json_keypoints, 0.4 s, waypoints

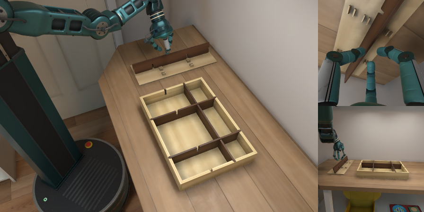R 322 514 92, 5 15 -99, -75 66 6, 28, tips 0 -22 152, 20 11 152, -19 11 152. Base. Camera 790 -342 846, -34 55 -76, 88 47 -6
{"arm": {"points": [315.0, 495.6, 210.7, 339.5, 498.3, 90.8, 303.5, 530.1, 93.8], "thumb": [0.0, -22.2, 152.3], "index": [19.5, 11.3, 152.3], "middle": [-19.3, 11.1, 152.5]}, "base": [0.0, 0.0, 0.000]}

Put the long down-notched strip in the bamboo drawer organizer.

{"arm": {"points": [325.0, 488.0, 171.7, 348.4, 491.9, 51.7, 312.6, 523.5, 55.3], "index": [19.7, 11.2, 152.3], "middle": [-19.4, 11.1, 152.4]}}
